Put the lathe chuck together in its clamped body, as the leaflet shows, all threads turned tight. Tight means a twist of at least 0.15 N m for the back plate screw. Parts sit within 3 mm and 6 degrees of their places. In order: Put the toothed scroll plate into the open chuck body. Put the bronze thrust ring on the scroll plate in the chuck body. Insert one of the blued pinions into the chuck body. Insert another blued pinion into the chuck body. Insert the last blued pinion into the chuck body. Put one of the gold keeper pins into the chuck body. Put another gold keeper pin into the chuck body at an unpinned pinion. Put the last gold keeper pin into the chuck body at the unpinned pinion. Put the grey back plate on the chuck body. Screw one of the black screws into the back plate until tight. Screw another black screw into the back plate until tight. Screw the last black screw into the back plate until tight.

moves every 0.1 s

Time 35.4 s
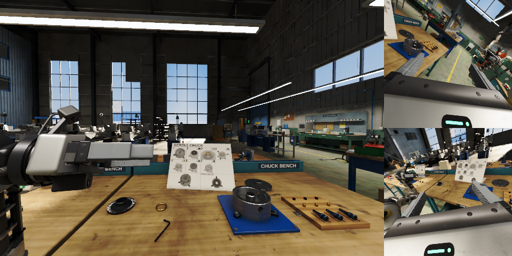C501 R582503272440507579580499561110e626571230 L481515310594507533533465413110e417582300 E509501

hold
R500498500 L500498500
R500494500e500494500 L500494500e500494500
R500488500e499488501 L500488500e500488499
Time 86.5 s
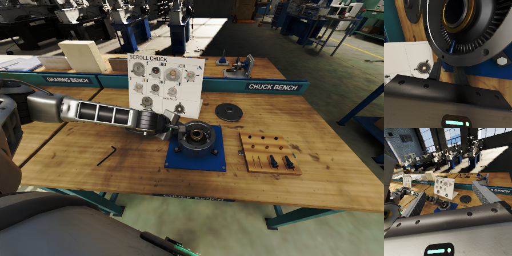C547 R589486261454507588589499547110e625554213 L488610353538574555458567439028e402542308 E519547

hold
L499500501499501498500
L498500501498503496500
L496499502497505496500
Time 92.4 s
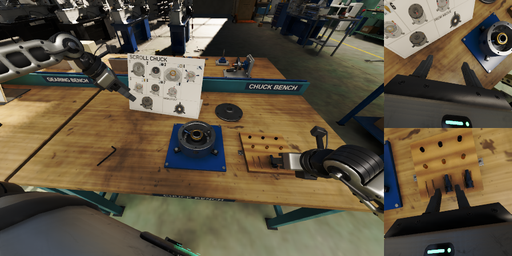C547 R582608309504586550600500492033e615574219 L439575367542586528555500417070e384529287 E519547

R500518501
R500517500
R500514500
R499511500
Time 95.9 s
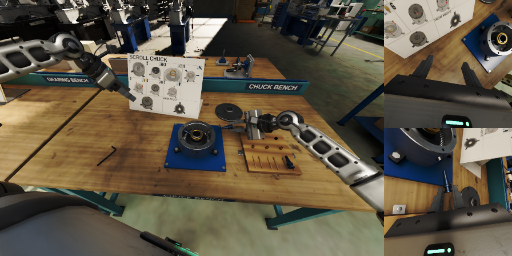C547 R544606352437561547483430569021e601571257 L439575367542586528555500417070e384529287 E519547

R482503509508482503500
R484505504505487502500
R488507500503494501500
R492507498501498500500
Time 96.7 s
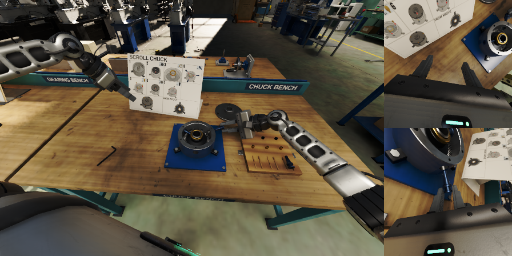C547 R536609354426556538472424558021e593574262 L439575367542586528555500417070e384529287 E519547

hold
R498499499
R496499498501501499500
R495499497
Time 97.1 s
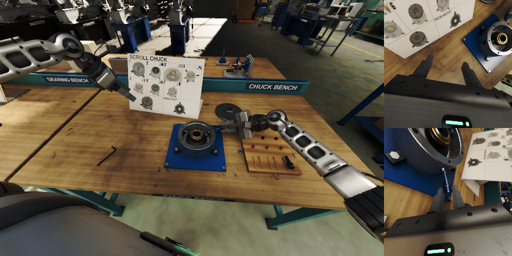C547 R535609353427556539472423558021e594574262 L439575367542586528555500417070e384529287 E519547

R495499497
R495500498
R495500498
R495500497
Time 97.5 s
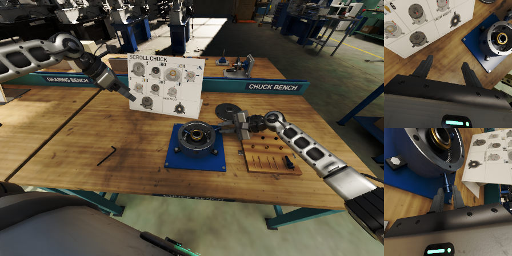C547 R533609352427556539472423558021e594574261 L439575367542586528555500417070e384529287 E519547

R495500497
R495500498
R495499498
R495500497
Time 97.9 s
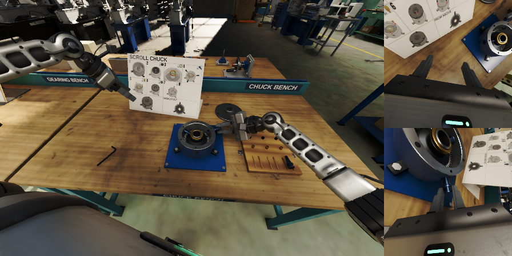C547 R531609351427556539472423558021e594575261 L439575367542586528555500417070e384529287 E519547

R496500497
R495500498
R495500498
R494500497
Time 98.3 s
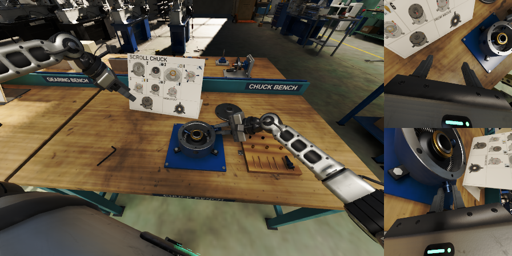C547 R528609350427556539472423558021e594575261 L439575367542586528555500417070e384529287 E519547

R495499497
R495500497
R496500498
hold
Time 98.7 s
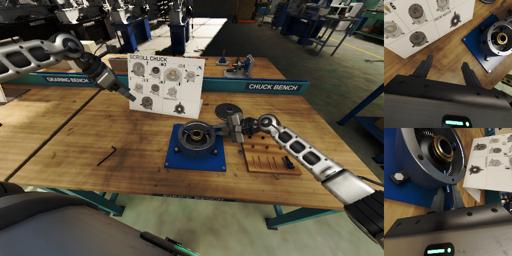C547 R526609349427556539472423558021e594575260 L439575367542586528555500417070e384529287 E519547

hold
hold
R500500500500500499510
R500500500500500499507
R500500500500500500500
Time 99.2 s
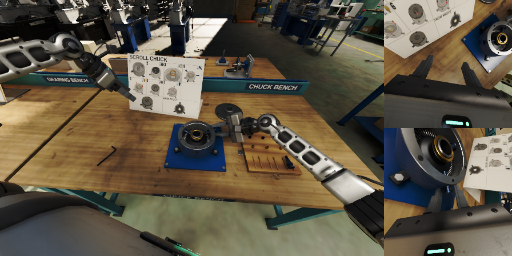C547 R526609349428557539471424558031e594575261 L439575367542586528555500417070e384529287 E519547

hold
R503501502
R506502505
R507502507
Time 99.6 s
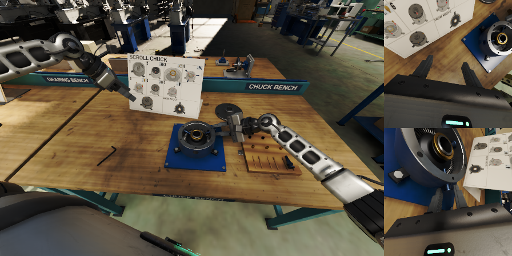C547 R528609350428557539472424558028e593575261 L439575367542586528555500417070e384529287 E519547

R507501506
R505501504
hold
hold
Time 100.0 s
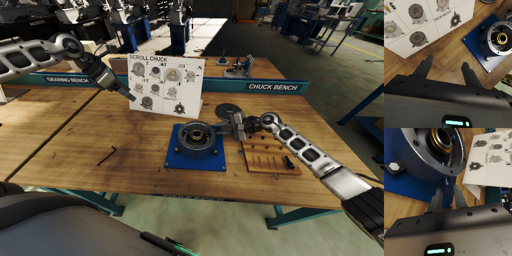C547 R530610352428557539472423558028e593575262 L439575367542586528555500417070e384529287 E519547

R500500500500500500472
hold
hold
hold
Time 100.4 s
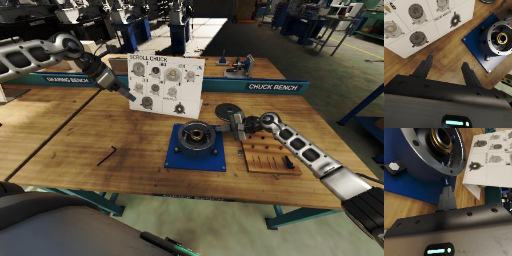C547 R530610352428557539472423558000e593575262 L439575367542586528555500417070e384529287 E519547

R499500500
R497500499
R494500497
R493500496
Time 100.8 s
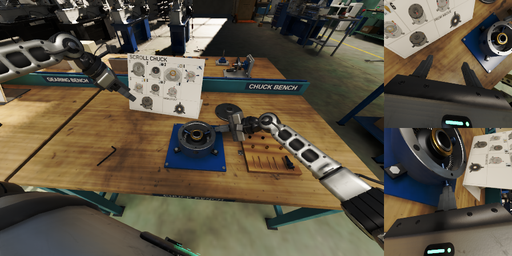C547 R528610351427557539472423558000e593575262 L439575367542586528555500417070e384529287 E519547

R494500497
R494500497
R494500497
R496500498
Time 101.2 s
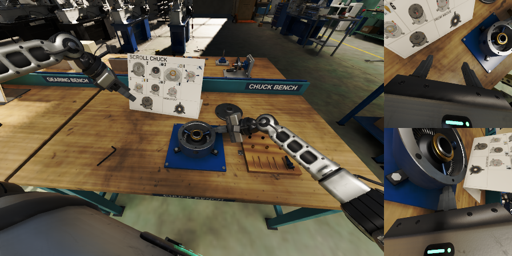C547 R526610350428557540472423558000e593575261 L439575367542586528555500417070e384529287 E519547

hold
hold
R506496502500501500500
R514492503499503500500
R523490499496510498500
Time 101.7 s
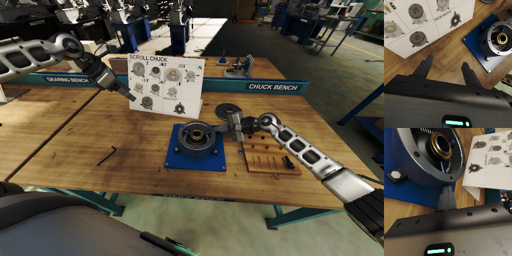C547 R528608350429557541473424559000e594575261 L439575367542586528555500417070e384529287 E519547

R529492492492518497534
R533494487490524498500e527493478
R536495483489528499500e525495475
R536496481488529500500
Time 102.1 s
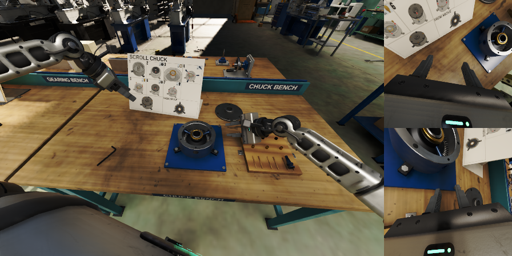C547 R542605345447566553493434575034e605571252 L439575367542586528555500417070e384529287 E519547

R535496481487529501500
R534496480487530502500
R533497479488530504500
R533497479489529505500
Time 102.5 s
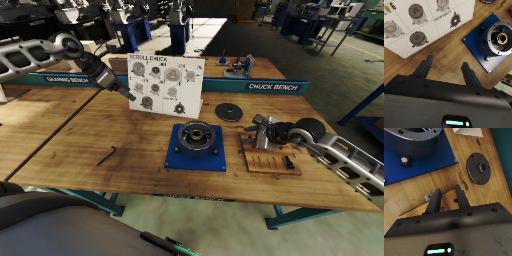C547 R558603336470575559531449580034e612569242 L439575367542586528555500417070e384529287 E519547

R533497478489529506500
R532497478490530507500
R531498478490530508500
R531498478491529510500
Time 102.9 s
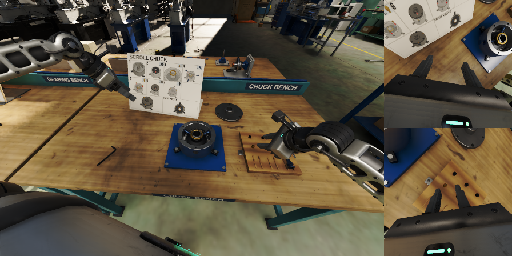C547 R572602326488582556569466564034e616568234 L439575367542586528555500417070e384529287 E519547

R531498478493529510500
R530499477494529511500
R530499478495529511500
R529501479497528511500
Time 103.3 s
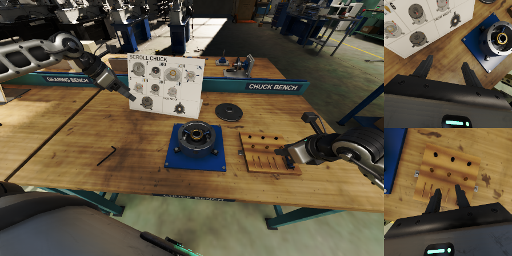C547 R585601316498586551594484530034e620565224 L439575367542586528555500417070e384529287 E519547

R527503480498526510500
R523505483499522509500
R517507487500517507500
R510510493500510504500
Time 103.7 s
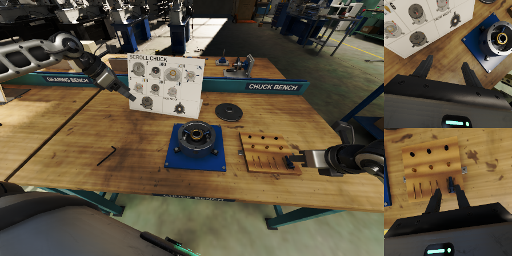C547 R595603308503587550600498497034e622562215 L439575367542586528555500417070e384529287 E519547

R504511497500505502500
R502507499
hold
R500500500
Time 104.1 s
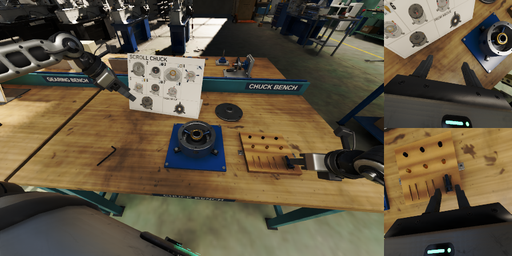C547 R597606307504587550600500492034e622562213 L439575367542586528555500417070e384529287 E519547

hold
R499501500
R499507501
R500514502
R501518501
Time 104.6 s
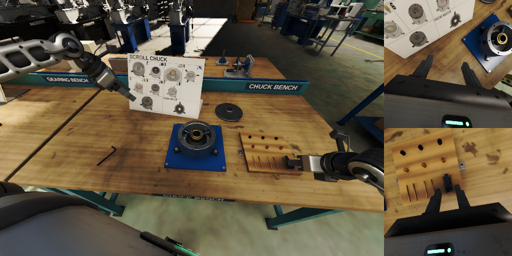C547 R597610308504587550600500492034e621563213 L439575367542586528555500417070e384529287 E519547

R500518500
R499515500
R500511500
hold
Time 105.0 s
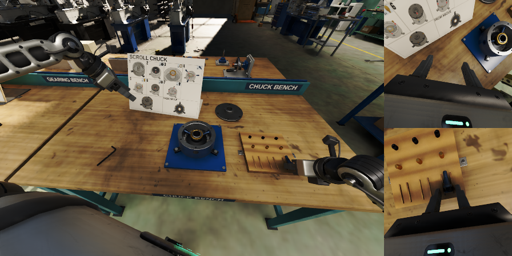C547 R597616308504587550600500492034e620566213 L439575367542586528555500417070e384529287 E519547

hold
R500500500
R500500500500500500466
hold
hold
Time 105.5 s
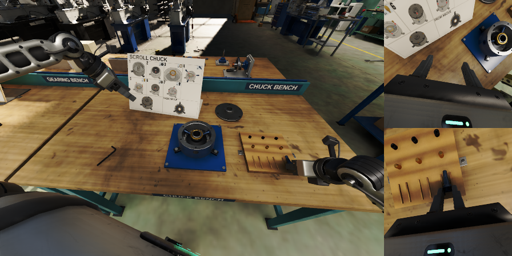C547 R597616308504587550600500492021e620566213 L439575367542586528555500417070e384529287 E519547

hold
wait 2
R499493500
R497486500500500501500
R487484499500500503500
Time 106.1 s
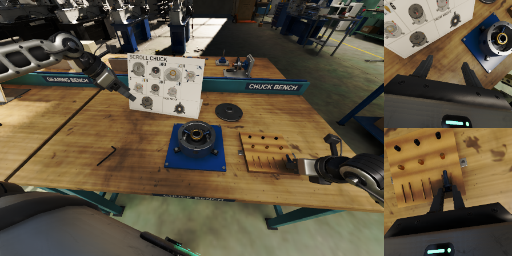C547 R596613308503587550600501492021e620565213 L439575367542586528555500417070e384529287 E519547

R473487498501500507500
R460490497501500511500
R450492496501500513500
R445494496501500514500
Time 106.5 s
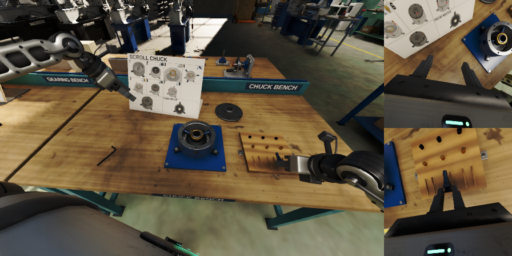C547 R580609307491586551599515492021e618569215 L439575367542586528555500417070e384529287 E519547

R445495495501500515500
R444496495501500516500
R444496495501500515500
R445497496501499515500
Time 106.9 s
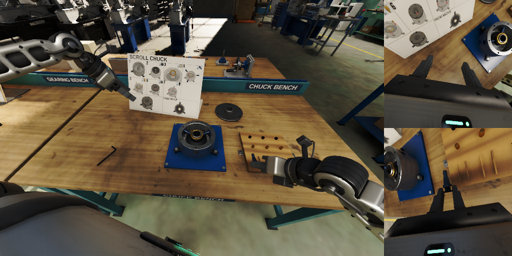C547 R555607305472581552592537492021e612578219 L439575367542586528555500417070e384529287 E519547

R445497496501499515500
R445497496501500515500e477522506
R445497496502500515500e474522505
R445498496502500515500e470524503
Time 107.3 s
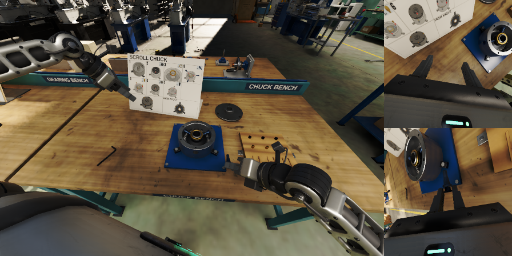C547 R530606303454571553582558494021e601589222 L439575367542586528555500417070e384529287 E519547

R447498497501500515500e468523502
R452500499501500513500e469519501
R459501501501500511500
R470503503501500509500
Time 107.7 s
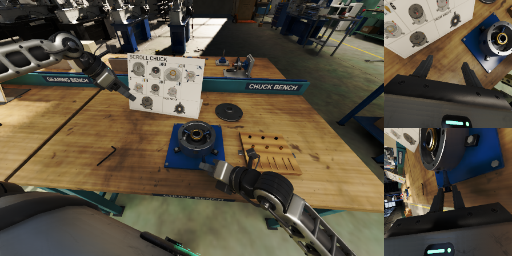C547 R509606303441560554569573495021e587597223 L439575367542586528555500417070e384529287 E519547

R480506505500500506500
R490508507500500503500
R497508508
R501505505
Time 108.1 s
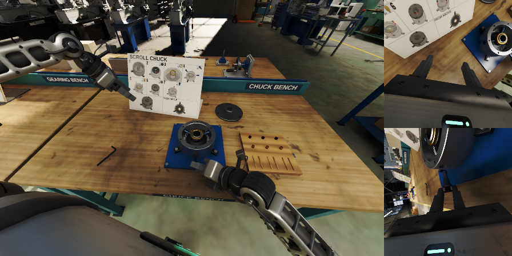C547 R503609306438556555564577495021e583599223 L439575367542586528555500417070e384529287 E519547

hold
hold
R500499500
hold
R500499503501500500500
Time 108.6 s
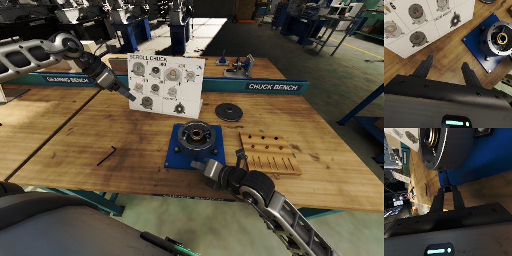C547 R504609306438556555564576495021e583599223 L439575367542586528555500417070e384529287 E519547

R501498505
R501498506501500500500
R500499506
R500499505
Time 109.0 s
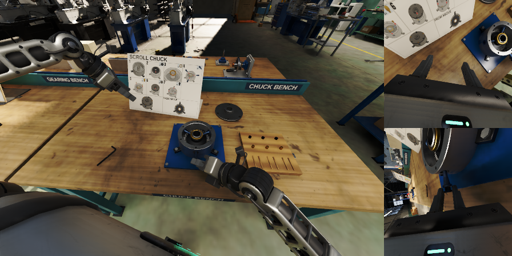C547 R504609309438555555564576496021e583599225 L439575367542586528555500417070e384529287 E519547

R501500505
R501500506
R500499506
R500499505
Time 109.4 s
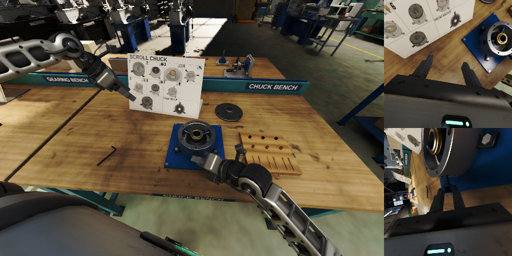C547 R504608311438555555564576496021e582599227 L439575367542586528555500417070e384529287 E519547

R501500505
R501500506
R501500506
R500500505
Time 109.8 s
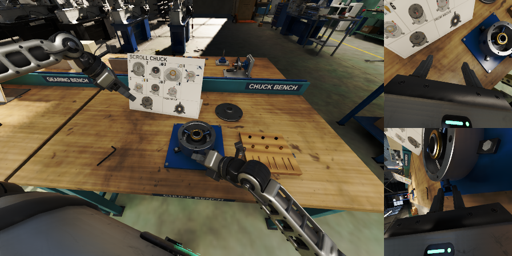C547 R504609314438555555564576496021e582599229 L439575367542586528555500417070e384529287 E519547

R500500505
R500500506
R501499506
R501500505
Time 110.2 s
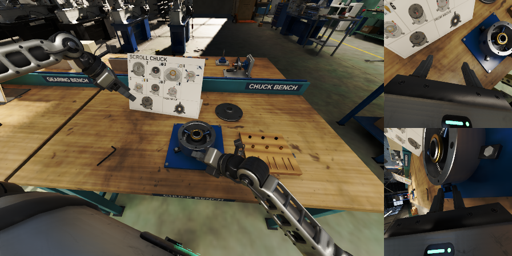C547 R505609316438556555564576496021e582598231 L439575367542586528555500417070e384529287 E519547

R501500504501500500500
hold
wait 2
R500500500500500500510
R500500500500500500507
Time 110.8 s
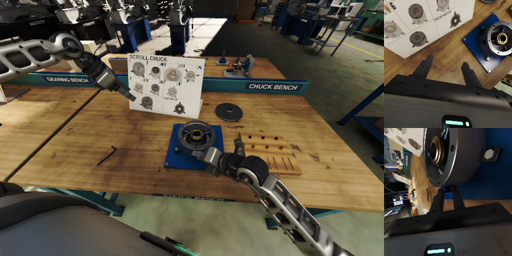C547 R505609317438555555564576496021e582598232 L439575367542586528555500417070e384529287 E519547

hold
hold
R499500497
R497502492
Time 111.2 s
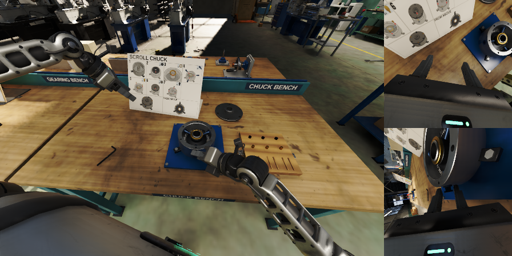C547 R504608316438555555564576497028e582598231 L439575367542586528555500417070e384529287 E519547

R497503490
R497503491
R498502494
hold
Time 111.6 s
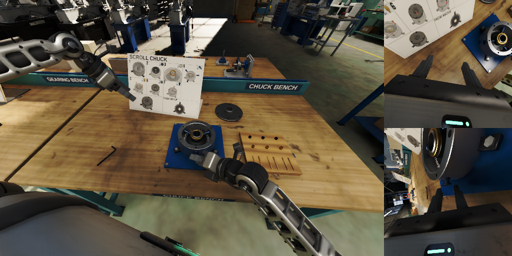C547 R503610313438555555564576496028e581599228 L439575367542586528555500417070e384529287 E519547

hold
R500500500500500500472
hold
hold
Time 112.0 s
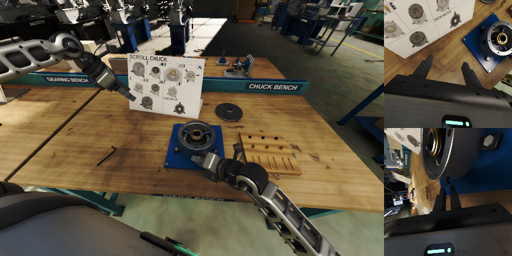C547 R503610313438555555564576496000e581599228 L439575367542586528555500417070e384529287 E519547

hold
R500500501
R500500504
R500500507
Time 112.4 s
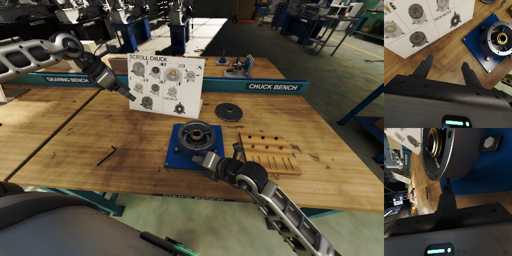C547 R503610314438555555564576496000e581599229 L439575367542586528555500417070e384529287 E519547

R500500508e502497508
R501500508
R501500507
R500499506
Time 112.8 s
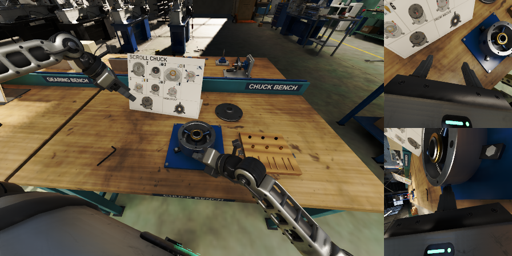C547 R503610317438555555564577496000e581598232 L439575367542586528555500417070e384529287 E519547

R500500504
hold
R500500500
hold
R500499499
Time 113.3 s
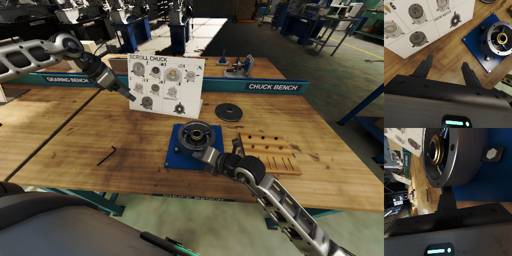C547 R503610318438555555564576496000e581598233 L439575367542586528555500417070e384529287 E519547

R501495493
R503491488500500499500
R512490489501499495500
R522491494503498491525
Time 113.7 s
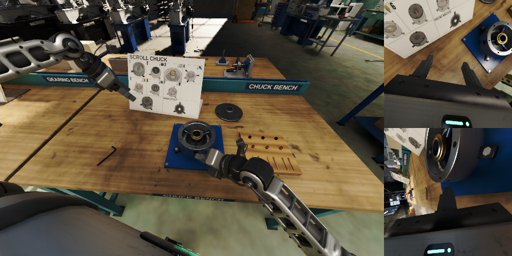C547 R507606314440558556568573498000e584598231 L439575367542586528555500417070e384529287 E519547

R533492502505497487500
R539494508506497485500
R542496512506496484500
R542496513507496484500
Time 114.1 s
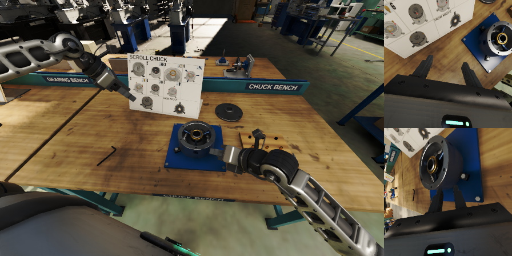C547 R524604317451565558583555508025e595591232 L439575367542586528555500417070e384529287 E519547

R542497515509496485500
R541497515509495486500
R541498516509495486500
R540499516510495486500e522480496
